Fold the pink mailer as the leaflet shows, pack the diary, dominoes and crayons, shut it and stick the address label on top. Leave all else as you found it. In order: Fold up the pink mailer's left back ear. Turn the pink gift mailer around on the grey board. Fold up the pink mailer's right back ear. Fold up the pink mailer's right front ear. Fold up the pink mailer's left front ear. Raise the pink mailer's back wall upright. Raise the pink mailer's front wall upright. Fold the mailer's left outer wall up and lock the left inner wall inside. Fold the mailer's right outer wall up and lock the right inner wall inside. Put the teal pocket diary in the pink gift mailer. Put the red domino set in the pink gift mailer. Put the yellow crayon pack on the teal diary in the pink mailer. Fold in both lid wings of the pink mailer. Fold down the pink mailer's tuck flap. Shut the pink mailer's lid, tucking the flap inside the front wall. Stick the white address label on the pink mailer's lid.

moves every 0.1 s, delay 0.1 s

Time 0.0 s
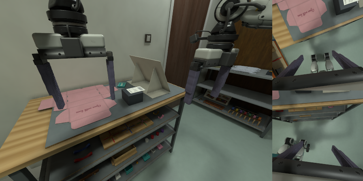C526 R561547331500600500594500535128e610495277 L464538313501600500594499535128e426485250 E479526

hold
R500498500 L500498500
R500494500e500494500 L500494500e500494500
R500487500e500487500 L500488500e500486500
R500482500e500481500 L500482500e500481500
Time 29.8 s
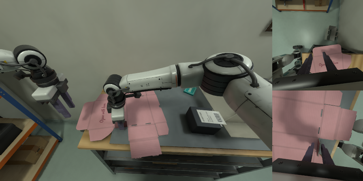C542 R480619317499600500513500401030e551532302 L420597322500600500487500599045e375516264 E500542

R504458501500502505500
R511463503499502505500 L502500500
R524476507499502505500 L517502499
R536489510499502505540 L535505497
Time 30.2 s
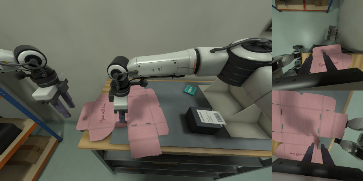C542 R484602318492600500510500400030e559524302 L421597322500600500487500599045e375516264 E500542

R544496512499502505540 L545506496
R545497512499502504540 L547506497e523491525
R544496512500502504540 L545507496e525491525
R544496512500502504540 L545506496e526493524
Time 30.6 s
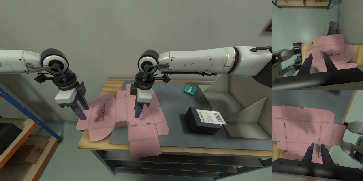C542 R502600323485599499506500400035e580524299 L440600320499600500487500599045e383514273 E500542

R545497512499502504540 L545506496e528496524
R545497512499502504527 L545506497e530497523
R544496512500502505500 L545506497e532498522
R544496511500502505500 L545506496e533499520
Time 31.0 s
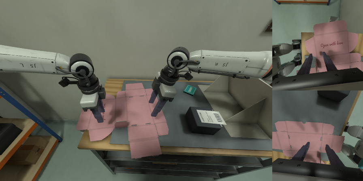C542 R521599329478598500503500400070e599526292 L460603319499600500487500599045e396511284 E500542

R541496511499502504500 L541506496501501499500e532500517
R535497510499501503500 L535505497
R526498507500501502500 L527503499
R518499505500501501500 L519502499
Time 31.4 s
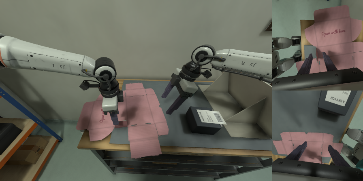C542 R538597333472596500501500400095e611528283 L477605317500600500488500599045e410511292 E500542

R510499503 L510502499
R503499501500500500500
hold
hold
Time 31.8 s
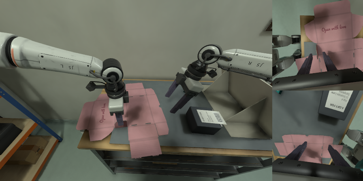C542 R542596334471596500501500400095e614529281 L481605317500600500488500599045e414511294 E500542

hold
L500514500500500500485
L500528501
L500535501
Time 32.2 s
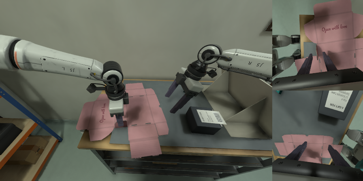C542 R542596334471596500501500400095e614529281 L480609317500600500488500599045e414512295 E500542

L500532500
L500519500
L500506500
hold
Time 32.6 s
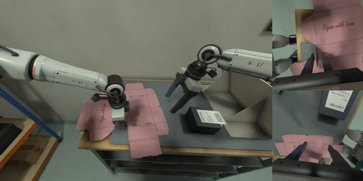C542 R542596334471596500501500400095e614529281 L481620317500600500488500599030e416519297 E500542

L500500500500500500470
hold
hold
hold
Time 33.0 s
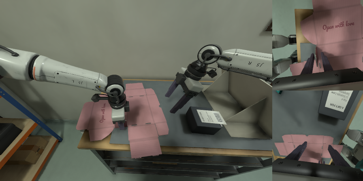C542 R542596334471596500501500400095e614529281 L481620317500600500487500599029e416519297 E500542

hold
hold
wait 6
L501496500499500505500
L500492501499501509500
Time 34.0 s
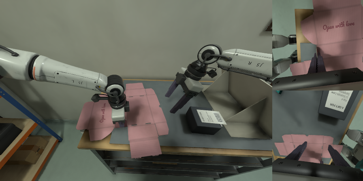C542 R542596334471596500501500400095e614529281 L481620317500600500487500599002e416519297 E500542

L496492504499506508500
L490495509499511505500
L483498516500517503500e495497498
L478499521500522502500
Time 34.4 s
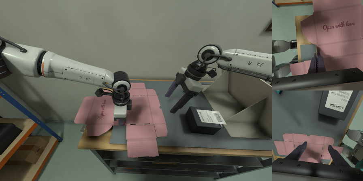C542 R542596334471596500501500400095e614529281 L479617319490599499496500600002e421518298 E500542

L479500524500523501500
L481501526500523501500
L484500527501524501500
L487499528501524501500
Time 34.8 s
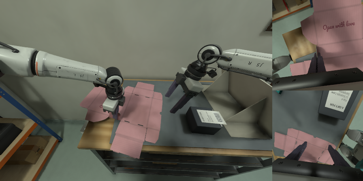C542 R542596334471596500501500400095e614529281 L470617329489599503529501596002e416519297 E500542

L489500528500524501500
L490500526500524500500
L491500523500524500500
R500500500 L492499521501524501500
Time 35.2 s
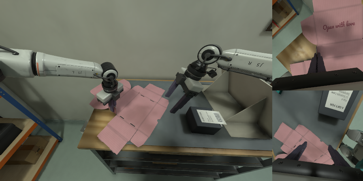C542 R542596334471596500501500400095e614529281 L465617341491599506562501579002e414522297 E500542

L491500519501524501500
L492500518501524500500e496502499
L495500519500524500500
L500499521500524500500
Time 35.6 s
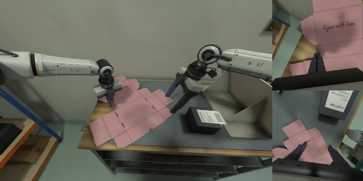C542 R542596334471596500501500400095e614529281 L461617349494599509586500552002e412524297 E500542

L510500524501524500500
L518500525501523501500
L521502518498517501500
L519504511496509500500
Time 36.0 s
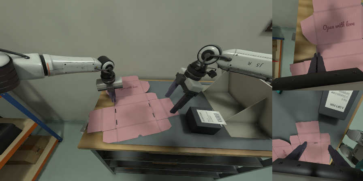C542 R542597334471596500501500400095e614529281 L464617359498599510598500518002e418528299 E500542

L511506506494504499500
L504507503493501499500
L501505501
hold
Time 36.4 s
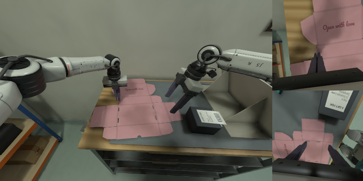C542 R542597334471596500501500400095e614529281 L469620363499600501600501509002e429534302 E500542

L499500499500500500500
hold
hold
hold
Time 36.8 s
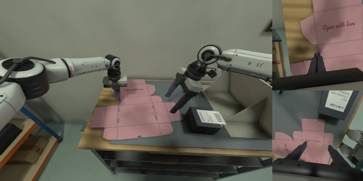C542 R542597334471596500501500400095e614529281 L470620362500600500600500510002e429535302 E500542

R503507513503482498460 L500500500500500500528
R505514526505464495460e476502521 L500497500
R505518531506458494460 L500486501
R506516532507458494500 L501472502
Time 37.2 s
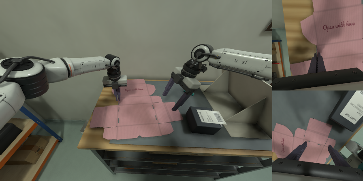C542 R543600341476597495534504406092e609529285 L470619362500600500600500510002e429534302 E500542

R507516531507457494460 L502465501
R507516532507457494460 L503469498499498499540
R507517533507457494460 L508487490497484497540e497490499
R507516533508458494460 L516506481495468494540e493496499
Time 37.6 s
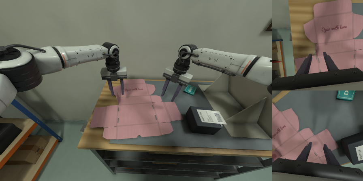C542 R546607355488599493584506446041e594533295 L471606362501600500599499514061e428528301 E500542

R506514531507462494470 L519515476494460493524e487502498
R505513527506467495500 L519515475494458493500
R504510520505474496500 L520515476494458493500
R503507514504482497500 L521515476494458493500
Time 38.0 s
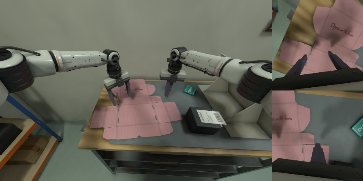C542 R548613367498600497600502497000e581537300 L479612352512599495574494567095e423528300 E500542

R502503508503491498500 L520514476494459493500
L519514477494459493500e485496495
R500499501500500500500 L519514478494458493500
L518513480495461494500
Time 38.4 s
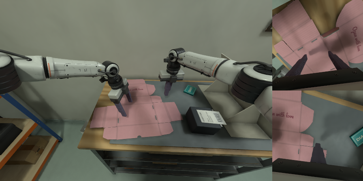C542 R549615370500600500600500509000e577538301 L488619342525597499520496598095e417528299 E500542

L511508488497476496500
L504503496
L500506499499499500500
L500512500
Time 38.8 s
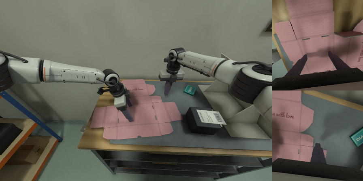C542 R549615370500600500600500509000e577538301 L492622338529596503491500600095e415527298 E500542

L500515500
L500513500
R500501500 L499512500
hold
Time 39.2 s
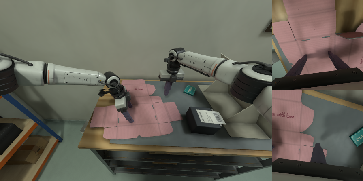C542 R549614370500600500600500509000e577538302 L492625338529596503491500600094e416529299 E500542

hold
hold
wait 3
R500501503
hold
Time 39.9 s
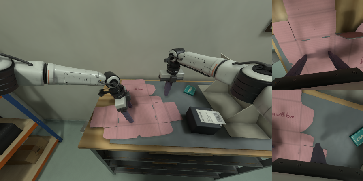C542 R549615370500600500600500509000e577538302 L492625338529596502491500600094e415529299 E500542

hold
hold
R500510502 L499514500
R500519502 L499516500
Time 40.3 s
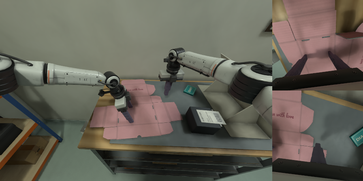C542 R549615371500600500600500509000e576538302 L492625338529596503491500600094e415529299 E500542

R500523502500499500500
R500522503
R499519502
R497514502
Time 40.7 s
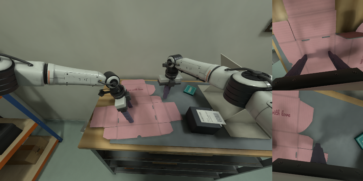C542 R548624371500600500600500510000e574543302 L492625338529596502491500600094e415529299 E500542

R494508502
R492504501
R492502501
R492501501
